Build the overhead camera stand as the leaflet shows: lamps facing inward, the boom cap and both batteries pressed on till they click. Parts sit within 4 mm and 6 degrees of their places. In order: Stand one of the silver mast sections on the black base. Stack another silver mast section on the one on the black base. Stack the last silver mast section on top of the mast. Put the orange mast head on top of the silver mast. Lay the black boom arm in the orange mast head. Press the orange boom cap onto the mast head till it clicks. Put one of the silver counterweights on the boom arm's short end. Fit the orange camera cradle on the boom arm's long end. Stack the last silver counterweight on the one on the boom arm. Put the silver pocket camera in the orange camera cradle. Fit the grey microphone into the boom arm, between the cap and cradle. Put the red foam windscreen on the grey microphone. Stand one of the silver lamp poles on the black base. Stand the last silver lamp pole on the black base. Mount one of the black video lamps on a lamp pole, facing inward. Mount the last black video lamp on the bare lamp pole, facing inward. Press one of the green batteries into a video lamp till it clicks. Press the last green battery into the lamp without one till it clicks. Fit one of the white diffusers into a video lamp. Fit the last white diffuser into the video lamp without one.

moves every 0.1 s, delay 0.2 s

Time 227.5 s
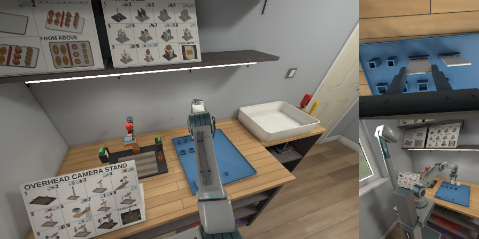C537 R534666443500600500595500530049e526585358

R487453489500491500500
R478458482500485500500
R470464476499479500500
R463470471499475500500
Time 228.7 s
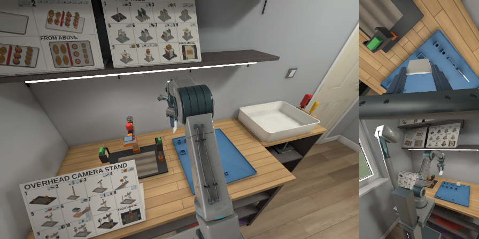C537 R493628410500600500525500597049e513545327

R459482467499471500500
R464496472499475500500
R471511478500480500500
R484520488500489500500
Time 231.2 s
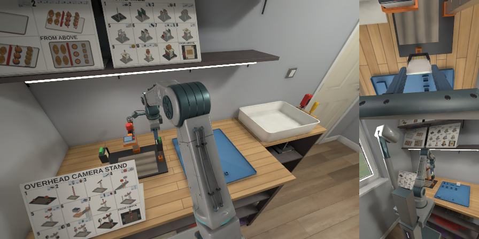C537 R471636394500600500472500596049e509542321

R500506500
R501506500
R501505500
R500505500
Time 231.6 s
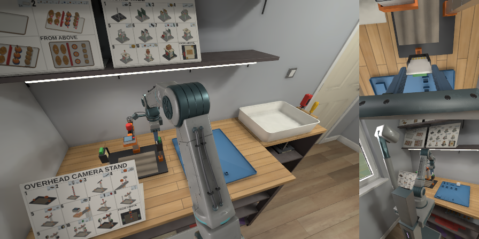C537 R471639394500600500472500596049e508542322

R500506500
R500506500
R500505500
R500505499
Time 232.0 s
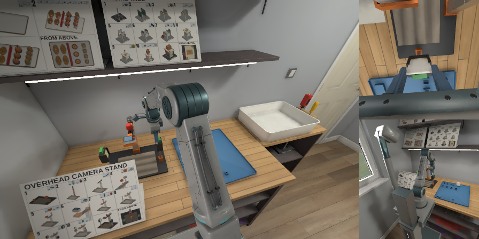C537 R471641394500600500472500596049e508543323

R500505499
R500506500
R500506501
R500505500
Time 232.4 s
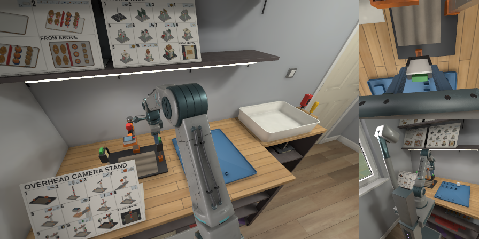C537 R471643393500600500472500596049e508543324

R500505500
hold
hold
R500502500500500500512
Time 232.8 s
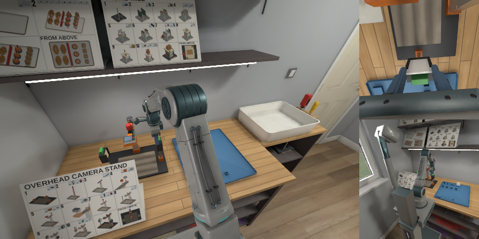C537 R471645394500600500472500596049e507544324

hold
hold
hold
hold
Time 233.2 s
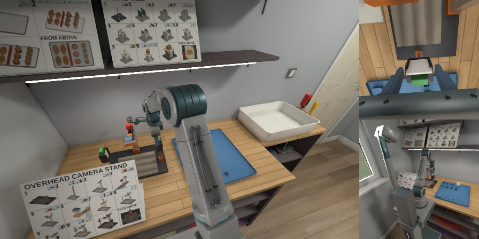C537 R471646394500600500472500596061e507544324

hold
R501488501
R504477502500502500500
R516473509500509500500
R528477518499515501500
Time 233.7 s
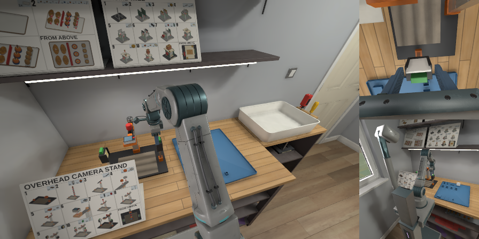C537 R472641394500600500473499596061e509543323

R538492526499520502500
R544507530500523502500
R546514531500525502500
R546514531500525503500e511513519
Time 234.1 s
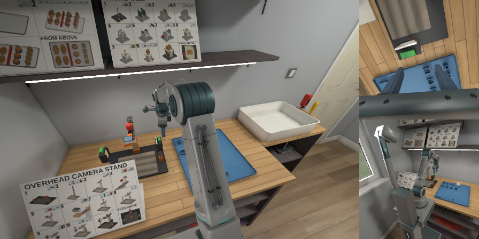C537 R487637404498600500502500600061e514544326

R547515531501525503500
R547515531501525502500
R547515531501525502500
R547515532502525502500
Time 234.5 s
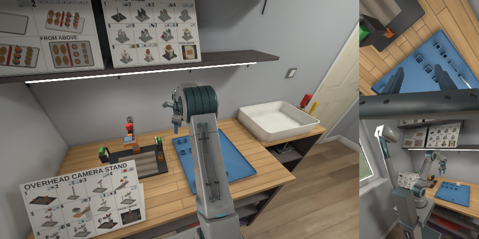C537 R507643418494600502539500592061e519550335

R546514532502524502500
R546514532502524501500
R547515532502525501500
R547515531502525502503
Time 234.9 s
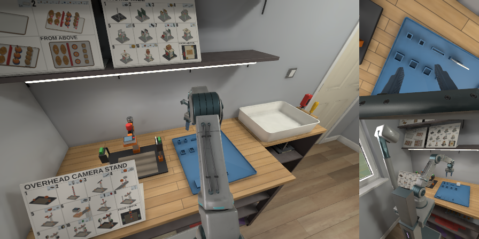C537 R528650432493600506570500571061e526561345

R547516531502524501500
R544518530502523501500
R533526523502518501500
R523533515502512500500
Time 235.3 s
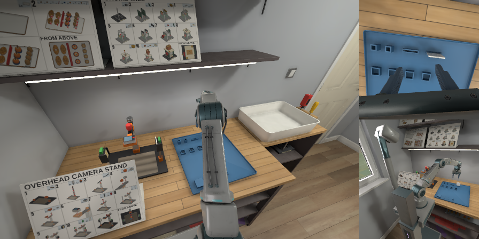C537 R548657445494599511591501541064e535576354

R511532508501506500500
R503525503501502500500
R501513500
hold
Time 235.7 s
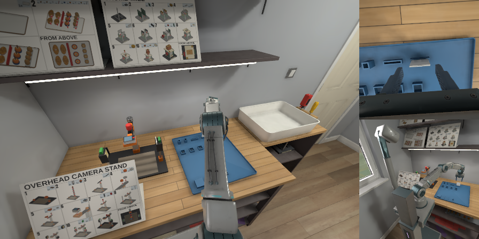C537 R554670449495599513595501530064e539587358

R500500500
hold
R499501500
R500507500
R500514500
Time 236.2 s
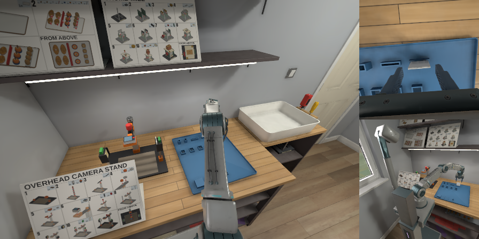C537 R555671449495599513595500530064e539587359

R500516500
R500512500
R500507500
hold
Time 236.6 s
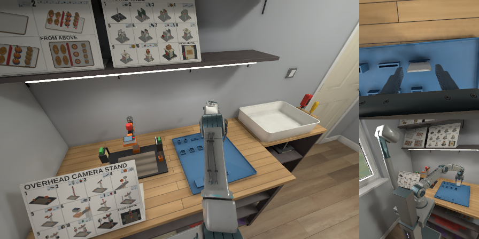C537 R554677449495599513595500530064e539590359

hold
R500499500500500500460
R500499500500500500460
R500500500500500500460
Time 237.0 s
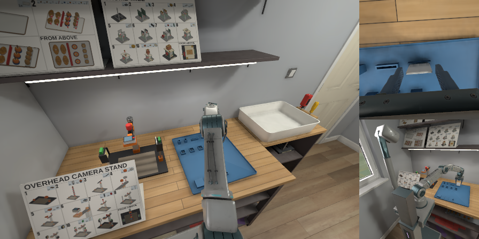C537 R555678449495599513595500530064e539591360

R500500499500500500490
R500500499500500500490
R500500500500500500490
hold
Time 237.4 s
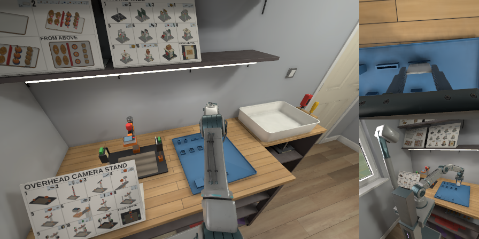C537 R555678449495599513595500530049e539590360

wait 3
R500487500
R498474499
R489462493500497499500
R478459487500493499500
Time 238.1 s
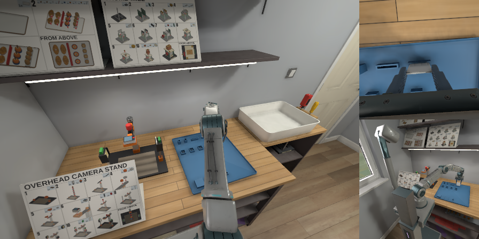C537 R554673449495599513595500530049e539587358

R465461480500489500500
R457467475499487500500e476458478
R454469472499486500500e475461476
R453470472499486500500
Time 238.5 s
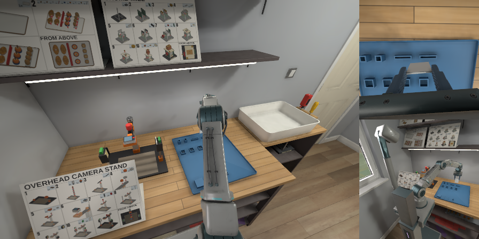C537 R543658443494599513591500542049e531569351

R453470472499486500500
R454470472499486500500
R453471471500485500500
R453472471500485500500
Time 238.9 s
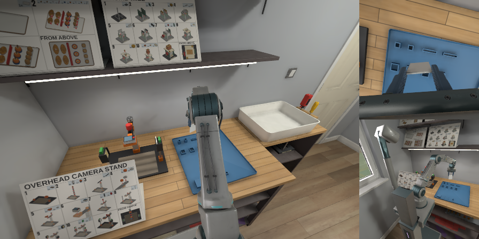C537 R523644431492599511580500560049e522554339

R454473470499486500500
R454473470499486501500
R453473470500485501500
R453474470500485500500
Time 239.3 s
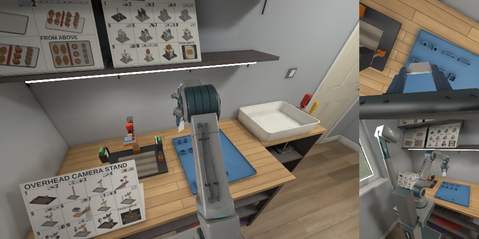C537 R502632418490599509565500576049e517544327

R453475469499486500500
R453475469499485500500
R454476469500485500500
R453476468500485500500
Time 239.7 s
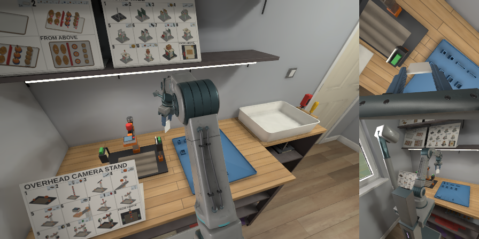C537 R479619403488599506544500590049e513538317

R452477468500485500500
R452478470500485500500
R450481471499485500500
R448484472499484500500
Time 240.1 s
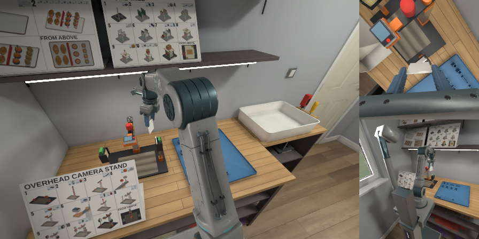C537 R460610391487599504525499597049e509535311

R445490475500484500500
R443494478500484500500
R442502483500484500500e469516508
R442510488500485501500e465522511
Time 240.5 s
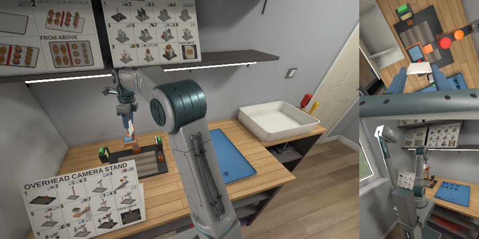C537 R433604378487599500498500600049e500539312

R445520494500486501500
R451529499500488500500
R465537502500492501500
R480542501500496501500
